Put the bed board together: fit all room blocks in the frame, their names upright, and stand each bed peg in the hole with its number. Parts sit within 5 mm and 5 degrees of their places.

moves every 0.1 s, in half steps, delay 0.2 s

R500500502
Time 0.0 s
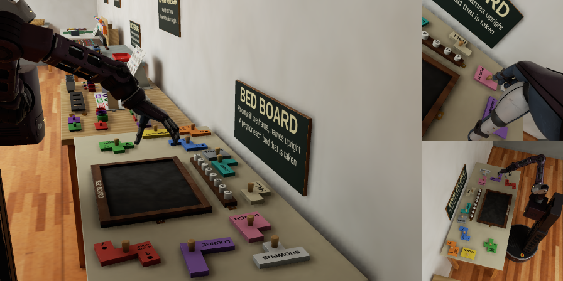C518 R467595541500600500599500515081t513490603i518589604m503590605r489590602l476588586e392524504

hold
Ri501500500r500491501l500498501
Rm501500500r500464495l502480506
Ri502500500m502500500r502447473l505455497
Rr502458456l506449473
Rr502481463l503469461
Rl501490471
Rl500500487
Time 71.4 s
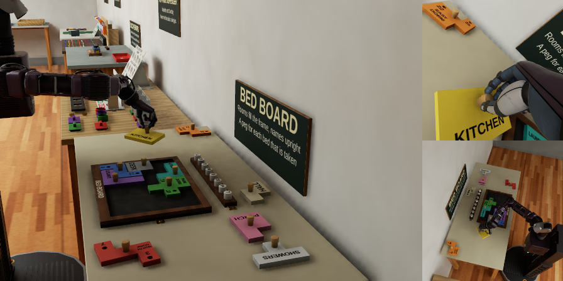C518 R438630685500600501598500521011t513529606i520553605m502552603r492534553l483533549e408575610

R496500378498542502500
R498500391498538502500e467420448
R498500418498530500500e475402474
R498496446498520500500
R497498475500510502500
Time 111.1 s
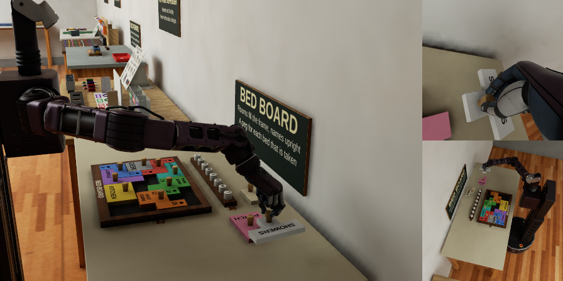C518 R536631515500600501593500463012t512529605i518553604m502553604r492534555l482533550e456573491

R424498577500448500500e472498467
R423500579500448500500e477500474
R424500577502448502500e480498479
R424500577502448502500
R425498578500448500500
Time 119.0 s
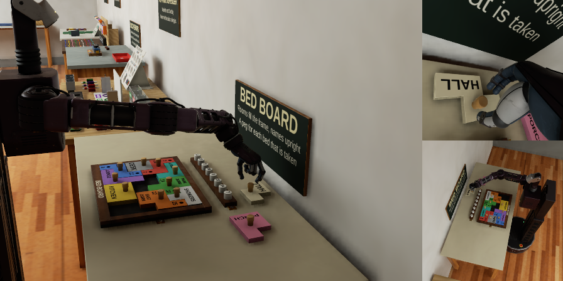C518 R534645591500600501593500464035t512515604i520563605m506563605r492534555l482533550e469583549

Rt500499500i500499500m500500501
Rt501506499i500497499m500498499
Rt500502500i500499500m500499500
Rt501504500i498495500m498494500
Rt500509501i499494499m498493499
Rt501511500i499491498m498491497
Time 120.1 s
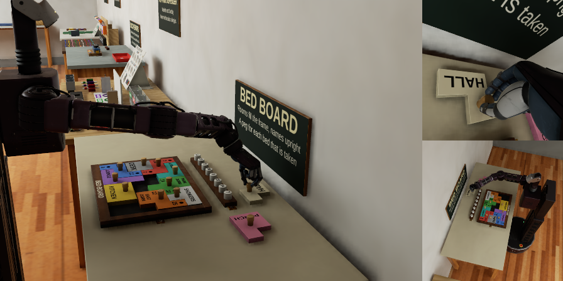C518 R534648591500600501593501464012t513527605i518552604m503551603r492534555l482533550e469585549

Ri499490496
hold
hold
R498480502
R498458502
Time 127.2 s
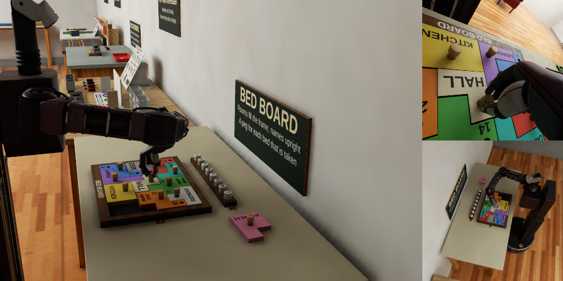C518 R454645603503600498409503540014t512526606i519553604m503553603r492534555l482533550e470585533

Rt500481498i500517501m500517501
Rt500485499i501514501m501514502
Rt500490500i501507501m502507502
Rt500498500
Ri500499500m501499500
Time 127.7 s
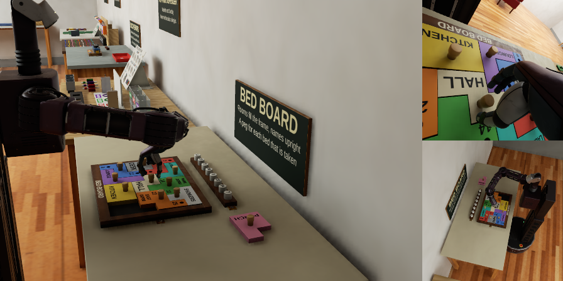C518 R454645603503600498409503540045t512511604i520568605m504568605r492534555l482533550e470585534

R498496502
R498480502502500502500
R502464498502502502500i500501500
R516458485502510502500e501474476
R534464469500522502500e498472452
R554478450500536502500e492484433
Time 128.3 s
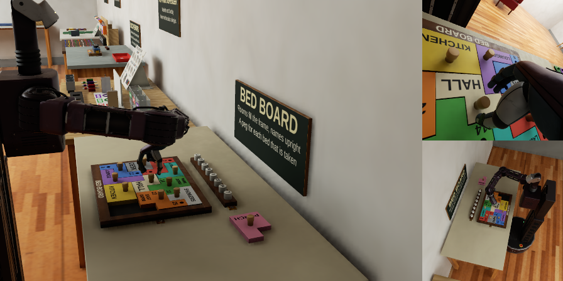C518 R454640603501600499409502541044t512511604i520567605m505567605r492534555l482533550e470582531

R572490436500546502500e484494415
R581498428500552500500e480496416
R582500426500554500500e475496419
R582500426500554500500e473492426
R582498426500554500500
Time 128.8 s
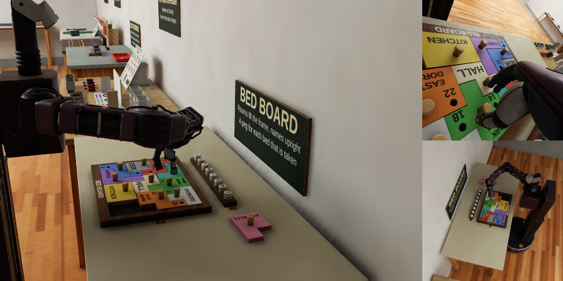C518 R472636587500600499431500572045t512511604i520568605m505567605r492534555l482533550e466579511

R584498426498554500500
R581500428498552500500
R581500428498552498500
R581498428500554498500
R582498426500554500500e485494476
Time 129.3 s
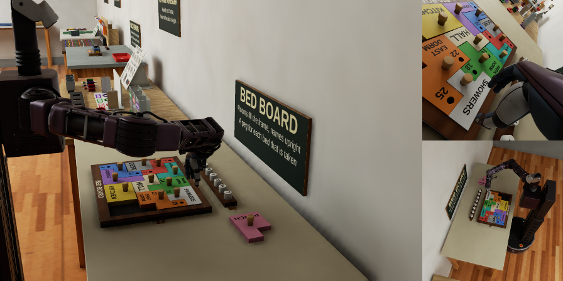C518 R494636567499600499474500596045t512511604i520568605m505567605r492534555l482533550e460579497

R582500426498554500500
R584498426498554498500
R582500426498554498500
R577502431500550498500
R569508439500544500500
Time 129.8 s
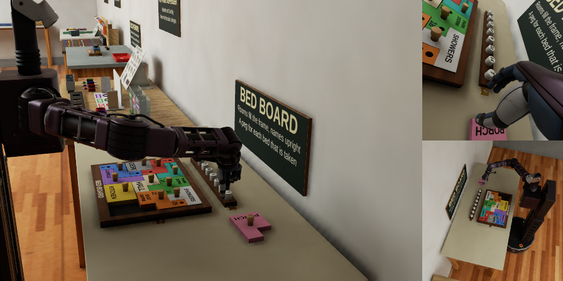C518 R517636547499600500523500597045t512511604i520568605m505567605r492534555l482533550e457579494

R550516458498534500500
R530520476498520498500
R512514490498508498500
hold
hold
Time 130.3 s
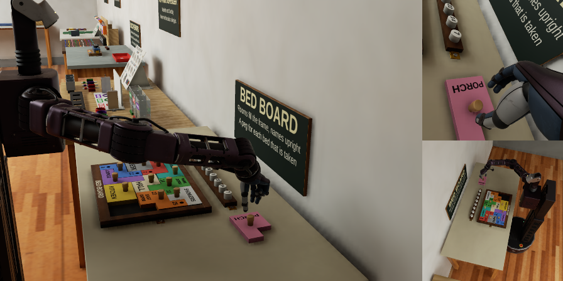C518 R531640535499600500551500586045t512511604i520568605m505567605r492534555l482533550e459582497

hold
hold
R491512502t500505500i500495500m500495500
R487528503e495506495
R489534504t500505500i500495500m500495500
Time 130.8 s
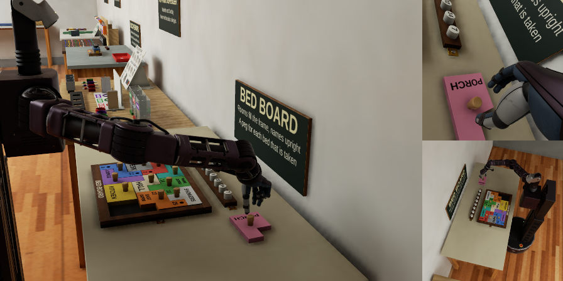C518 R530641535499600500551501586043t512511605i520567605m505566605r492534555l482533550e459582497

R495530503t500504500i500495500m500496500
R497518503t500504500m500497500
R498506502i500499500
Rt501511498i500495499m500495499r500500499l500500499
Rt500505499i500498500m500498500r499500500l501500500
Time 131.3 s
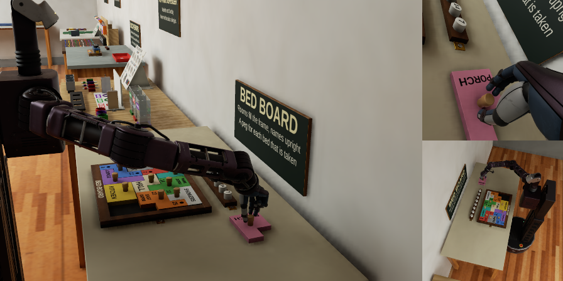C518 R529647535499600500551500586030t512518605i520560605m505560605r492534555l482533550e459584497

R498498502t500505500i498496500m498495500
Rt501511500i498493499m498491497
Ri499492498
Rt501513498i500491498m500491496
Rt501517495i500491497m501491496
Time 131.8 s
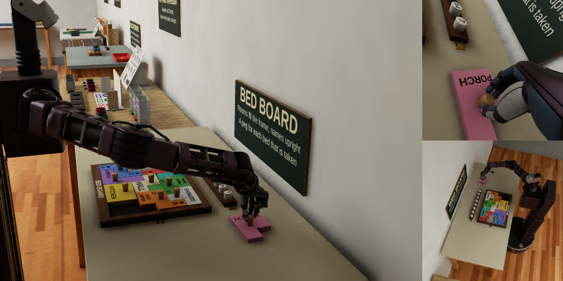C518 R529648535499600500551501586014t513527605i518554605m503553604r491534555l482533549e459585497

Rt501520494i499491497
Rt501520493i499491497
hold
hold
Rt500519493
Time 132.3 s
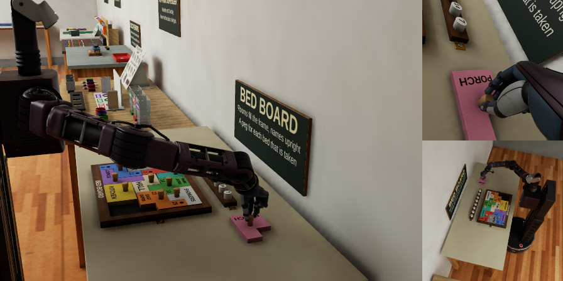C518 R529647535499600500551501586011t514529605i519552604m503553604r491534555l482533549e459584497

hold
hold
R498478502
R498456502
R495436503
R489428504500498500500
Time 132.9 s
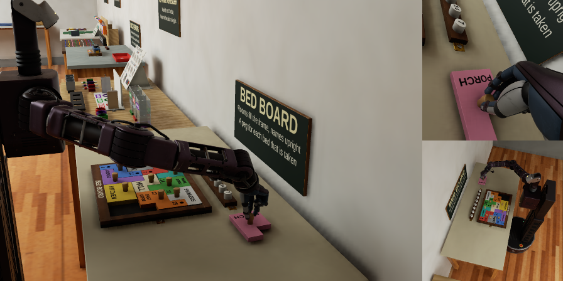C518 R529643535499600500551501586011t513529605i519552605m503553604r491534555l482533549e458582496

R470438508500486500500
R446458515500472500500e480476469
R421478522500460500500e475484466
R406490526502452500500
R395496528502446500500
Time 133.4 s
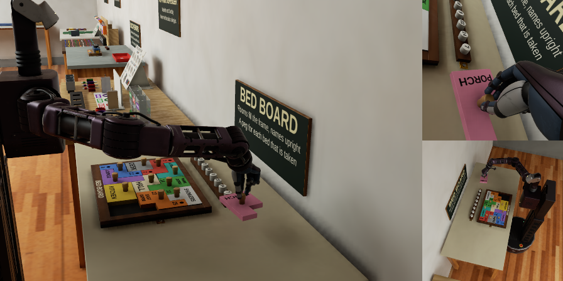C518 R519631538499600499536501593011t513529605i519552605m503553604r491534555l482533549e454576489

R394498528500444502500
R393500530500444502500
R395500530500446500500
R395500530500446500500e485498484
R393498530500444502500e493494492
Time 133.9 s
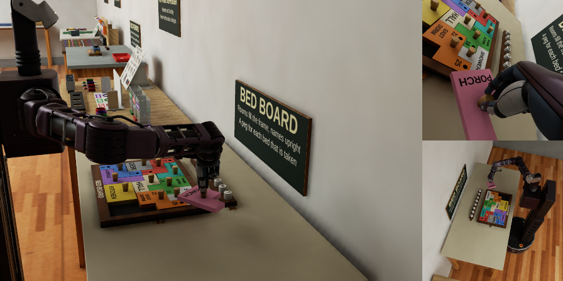C518 R492631545500600499487501599011t513529605i519552605m503553604r491534555l482533549e447576482

R393498530502444502500
R393500530502444502500
R395500530500444502500
R395500528500446502500
R402504527500450502500
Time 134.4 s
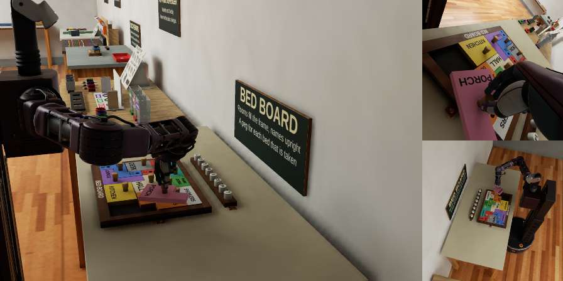C518 R465630552500600499441501581011t513529605i519552605m503553604r491534555l482533549e446576481

R410508525500454502500e520498519
R436520521500466502500
R462530514500480502500
R482538506500490502500
R493538503
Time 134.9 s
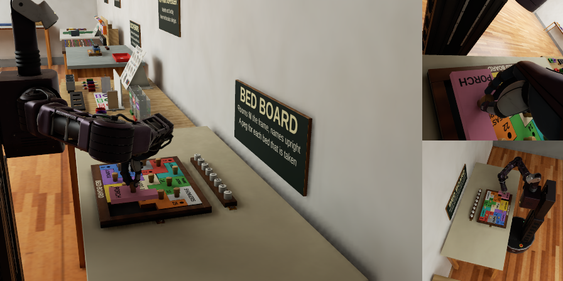C518 R446635557500600498417501556011t513529605i519552605m503553604r491534555l482533549e451577485

R498524502
R498508502
hold
hold
R502498500500502498500
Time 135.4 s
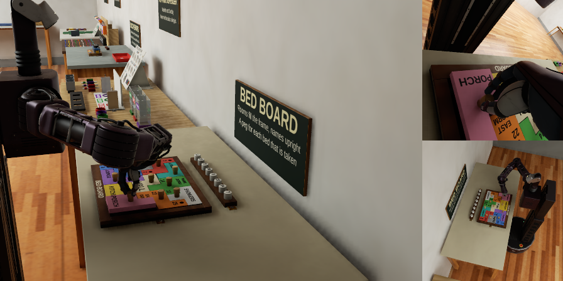C518 R445640557500600498416501554011t513529605i519552605m503553604r491534555l482533549e451580486

R504496499
R504496499498504498500
R504498501498504498500
R502502500
R500506502
R498508502
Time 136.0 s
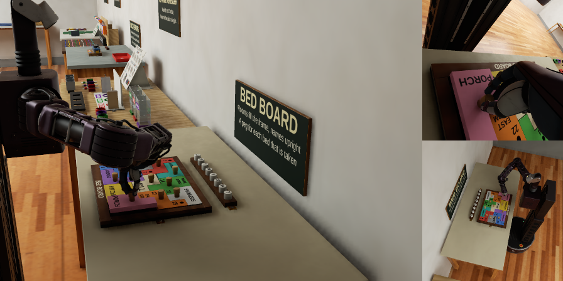C518 R446640557501600498417502556011t513529605i519552605m503553604r491534555l482533549e451579486

R498510502
R500510502
R500510502
R498510502
R498510500
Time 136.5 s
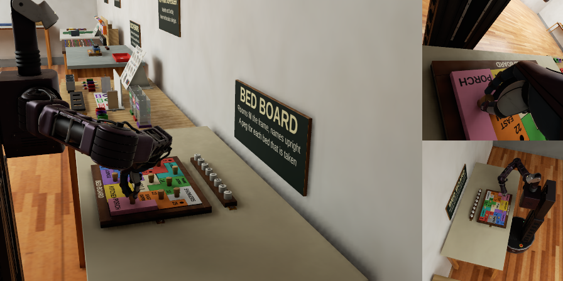C518 R446642557501600498417502556011t513529605i519552605m503553604r491534555l482533549e451581486

R498508500
R498506502
hold
hold
hold
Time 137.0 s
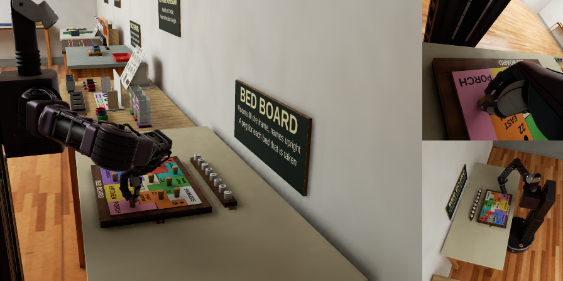C518 R446645557501600498417502556011t513529605i519552605m503553604r491534555l482533549e451582486

Rt500510497i499495499m500495498
Rt500501500i500499500m500499500
Rt500498500i500502500m500502500
Rt500496500i500504500m500504500
Rt500486499i500511500m500511500
Rt500482499i500516501m501517501
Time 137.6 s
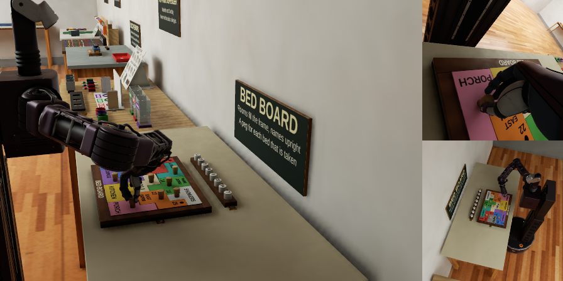C518 R446645557501600498417502556016t513526606i520555605m503556604r491534555l482533549e451582486

Rt500487499i500510500m502510501
Rt500494499m502503500l500500501
Rt500499500r500500501
hold
R500492502
R500474502
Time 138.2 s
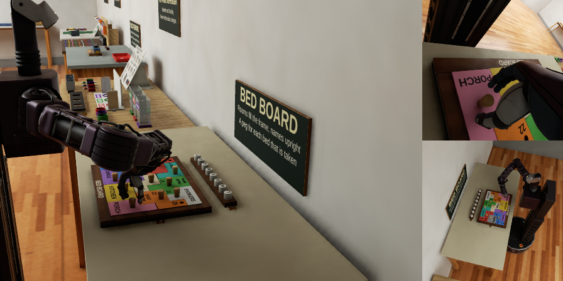C518 R446645557501600498417502556045t513510605i520568605m505568605r491534556l482533550e451582486

R504462511502504502500
R512460527502514502500
R527470553502526502500
R542484581502538500500e535490545
R550494597500546500500
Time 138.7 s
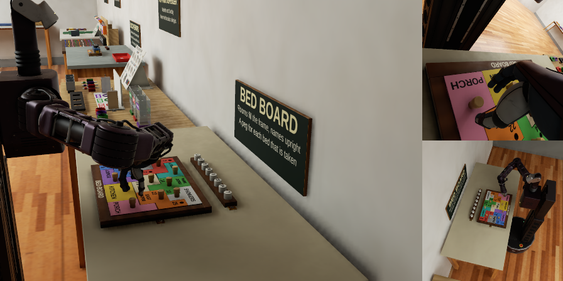C518 R448637561500600499421501562045t513510605i520568605m505568605r491534556l482533550e453579488

R555498604500548500500
R556500609500550498500
R555500611500552498500
R554500608500552498500e534486579
R554500608502552498500
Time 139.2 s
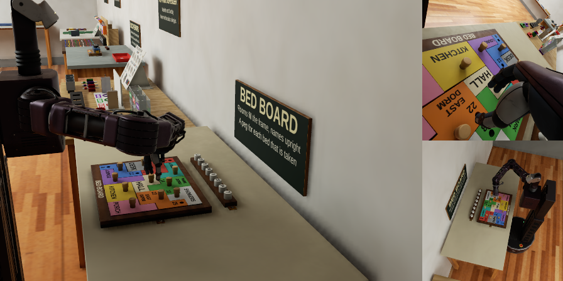C518 R462636587499600498454501589045t513510605i520568605m505568605r491534556l482533550e464578507

R556500609502552498500
R558498609500552498500
R556500607500552498500
R555500611500554498500
R554500608500552498500e498488612
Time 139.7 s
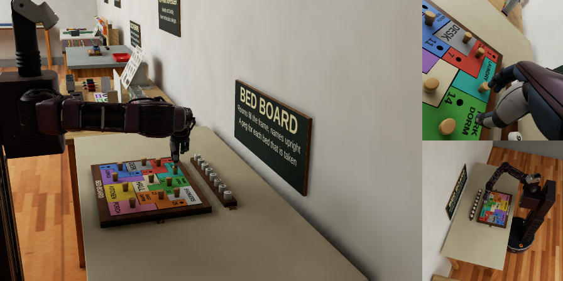C518 R477636615498600499499501600045t513511605i520568605m505568605r491534556l482533550e470575531

R556500609501552496500
R552506600501548496500
R543516585500542498500
R528524557500528498500
R514530530500516498500
